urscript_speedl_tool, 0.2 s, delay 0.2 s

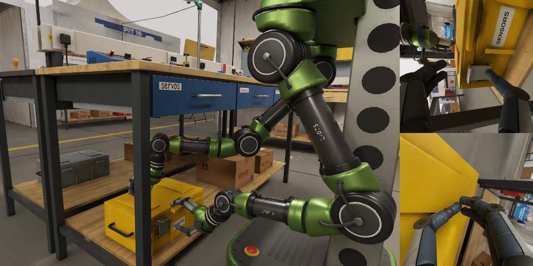R -271 403 920, -74 67 4, -67 -74 4, 0, tips 0 -17 141, 12 -3 143, -12 -4 143. L -69 440 793, -81 20 55, 16 98 -11, 72, tips 0 45 147, 12 -44 147, -12 -44 147. Camera 585, 0 17 99, 100 -2 0

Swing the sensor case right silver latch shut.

speedl(in_tool([-0.171, -0.059, -0.069, 0.00, -0.07, 0.02]), a=5) # right
rq_move(255) # right
set_thumb([0.000, -0.096, 0.056]) # right
set_index([0.000, 0.108, 0.063]) # right
set_middle([0.000, 0.110, 0.065]) # right
speedl(in_tool([0.216, 0.058, 0.021, -0.02, 0.25, 0.01]), a=5) # left
rq_move(108) # left
set_thumb([0.000, 0.000, 0.000]) # left
set_index([0.000, 0.000, 0.000]) # left
set_middle([0.000, 0.000, 0.000]) # left
